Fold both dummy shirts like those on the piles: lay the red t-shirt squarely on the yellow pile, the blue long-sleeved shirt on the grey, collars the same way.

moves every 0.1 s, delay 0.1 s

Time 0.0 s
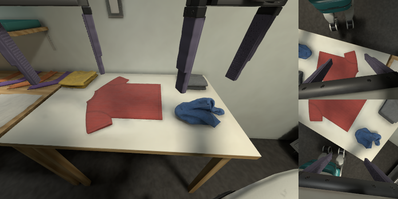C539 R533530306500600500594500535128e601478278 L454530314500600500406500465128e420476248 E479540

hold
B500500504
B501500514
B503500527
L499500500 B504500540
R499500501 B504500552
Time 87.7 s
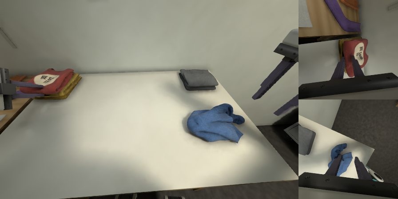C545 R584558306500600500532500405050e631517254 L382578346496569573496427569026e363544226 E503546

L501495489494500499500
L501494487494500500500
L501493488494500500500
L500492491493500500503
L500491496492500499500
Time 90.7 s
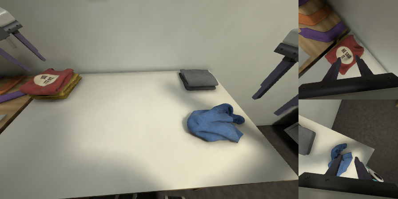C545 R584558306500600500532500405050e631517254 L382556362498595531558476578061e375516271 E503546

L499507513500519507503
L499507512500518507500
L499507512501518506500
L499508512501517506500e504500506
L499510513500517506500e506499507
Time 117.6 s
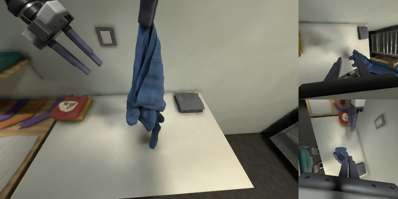C545 R499510318479593529534479592003e570497293 L452550344552585503585448505050e381515280 E503546

hold
hold
hold
hold
hold
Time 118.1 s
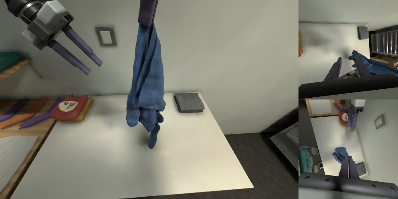C545 R499510318479593529534479592003e570497293 L452550344552585503585448505050e381515280 E503546

hold
hold
hold
hold
hold
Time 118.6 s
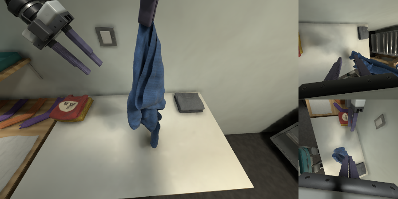C545 R499510318479593529534479592003e570497293 L452550344552585503585448505050e381515280 E503546

hold
hold
hold
hold
hold
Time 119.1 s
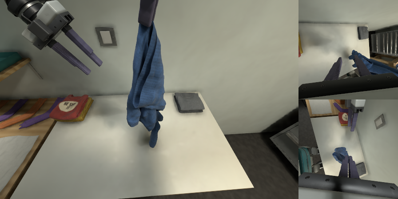C545 R499510318479593529534479592003e570497293 L452550344552585503585448505050e381515280 E503546

hold
hold
hold
hold
hold
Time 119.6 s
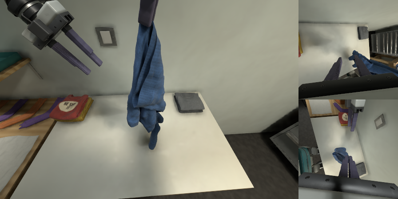C545 R499510318479593529534479592003e570497293 L452550344552585503585448505050e381515280 E503546

hold
hold
hold
hold
hold
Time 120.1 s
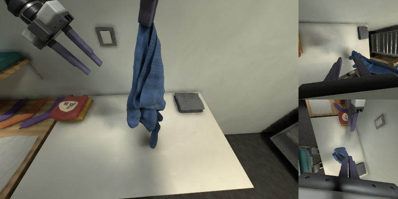C545 R499510318479593529534479592003e570497293 L452550344552585503585448505050e381515280 E503546

hold
hold
hold
hold
hold
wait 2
